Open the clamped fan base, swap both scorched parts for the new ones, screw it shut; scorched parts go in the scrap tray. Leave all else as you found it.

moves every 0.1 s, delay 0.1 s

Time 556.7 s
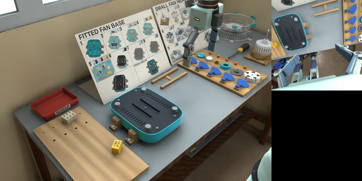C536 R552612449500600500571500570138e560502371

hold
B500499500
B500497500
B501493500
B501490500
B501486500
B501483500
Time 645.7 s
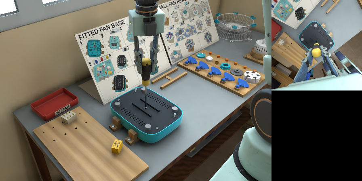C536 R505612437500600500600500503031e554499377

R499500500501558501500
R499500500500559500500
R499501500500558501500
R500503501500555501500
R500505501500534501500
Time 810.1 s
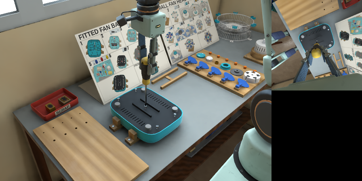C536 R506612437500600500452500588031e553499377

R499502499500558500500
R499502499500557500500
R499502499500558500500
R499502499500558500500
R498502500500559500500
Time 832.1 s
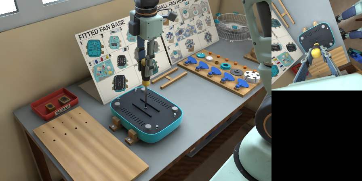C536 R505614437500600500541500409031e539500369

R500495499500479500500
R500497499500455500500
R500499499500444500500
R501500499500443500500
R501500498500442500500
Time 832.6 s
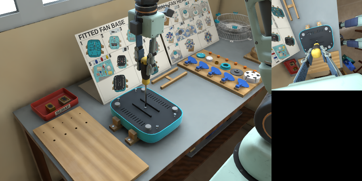C536 R505612437500600500576500435031e541499369

R501499498500442500500
R502499499500442500500
R502500500500442500500
R502500501500441500500
R501500500500442499500
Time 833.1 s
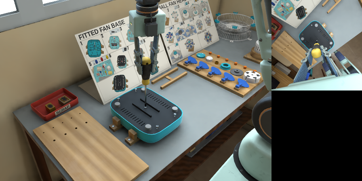C536 R506612436500600500589500546031e546498371

R501500501500442499500
R501500501500443500500
R502500501500441500500
R501500501500442500500
R500500502500442500500
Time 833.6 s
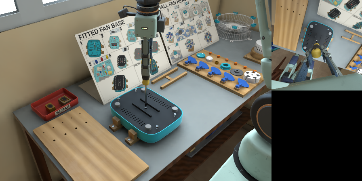C536 R507612436500600500500500600031e550498374

R500500502500442500500
R501499502500443500500
R500499501500442500500
R499500501500441500500
R499500501500442500500
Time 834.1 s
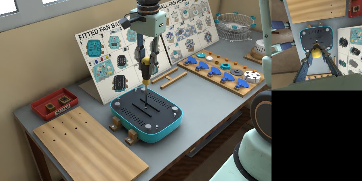C536 R507612437500600500417500556031e552499376

R499500501501443500500
R499502501500446500500
R499504501500466500500
R499506501500487500500
hold
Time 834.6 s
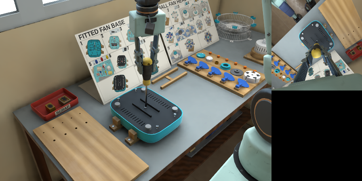C536 R506613438500600500406500467031e555499379

R500502500
hold
hold
R501502500500525500500
R502502500500550500500
R502502499500559500500
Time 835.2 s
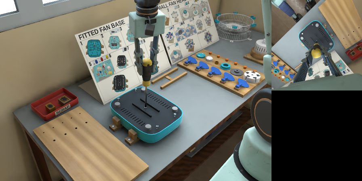C536 R506614438500600500401500488031e554499379

R501502498500559500500
R501502498500561500500
R500502498500560500500
R500502498500562500500
R500502498500556500500
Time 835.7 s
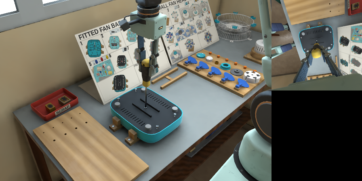C536 R507614437500600500436500577031e551499376

R500502499500536500500
R500502499500513500500
hold
hold
R499502499500524500500
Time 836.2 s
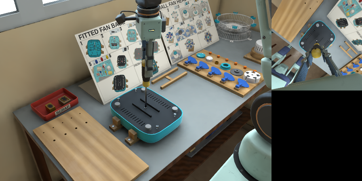C536 R507614437500600500483500599031e549499375

R499502499500544500500
R499502499500533500500
R500502500500512500500
R500502500
hold
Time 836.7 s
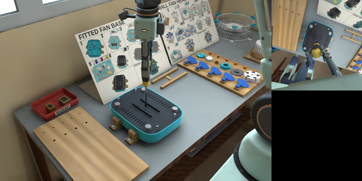C536 R506614436500600500524500597031e548499374

R500502500500504500500
R500502500500513500500
R500502499500521500500
R500502499500517500500
hold
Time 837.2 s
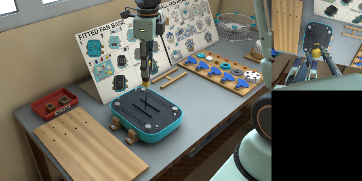C536 R506614436500600500537500593031e547499373

R500502500
hold
hold
R500501500500498500500
R500499500500493500500
R500496500500493500500
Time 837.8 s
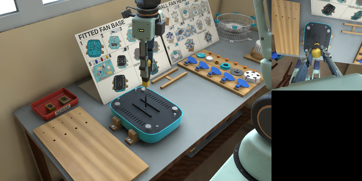C536 R506614436500600500541500591031e547499373

R500492500500496500500
R500488500500492500500
R501486499500483500500
R504489492500470500500
R506494484500460500500
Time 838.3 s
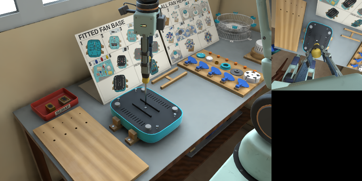C536 R506609436500600500523500597031e549498372

R507498479500453500500
R508499477500449499500
R509500476499447499500
R509500475499446499500
R509500476499446500500
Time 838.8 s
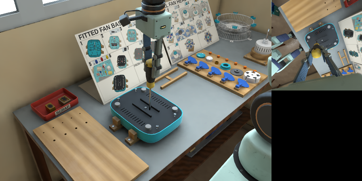C536 R511608424500600500432500574031e557493362

R509500476500448500500
R508500478500452500500
R506500481500457499500
R504501487499467499500
R502503493499478500500
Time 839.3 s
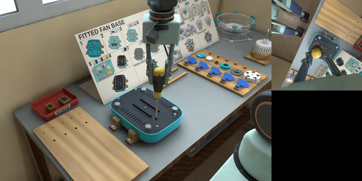C536 R514608413500600501400500501031e561492354

R501504498499489500500
R501504500
R500503500
hold
hold
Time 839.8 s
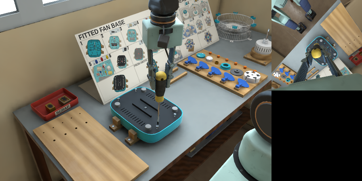C536 R515610411500600500402500480031e561492354

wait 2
R499501500
R499503500
R500506499
R500507499
hold
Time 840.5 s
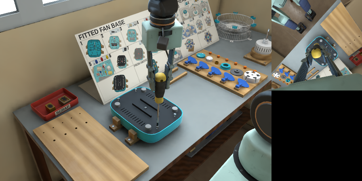C536 R515611411501600500402500480031e561492355

R500503500500500500500
hold
hold
R501503500500524500500
R502502499500548500500
R502502499500558500500
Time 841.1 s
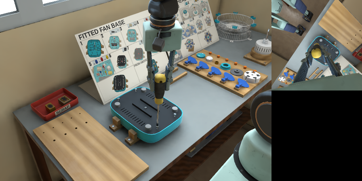C536 R515612411500600500401500514031e561492355

R502501498500558500500
R501501498500558500500
R501501498500559500500
R500501499500559500500
R500501499500557500500
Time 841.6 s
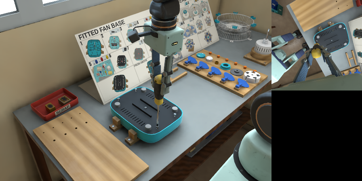C536 R515612410500600500467500595031e561492354

R499501499500557500500
R499501499500558500500
R499501499500559500500
R499501499500558501500
R499501500500558501500
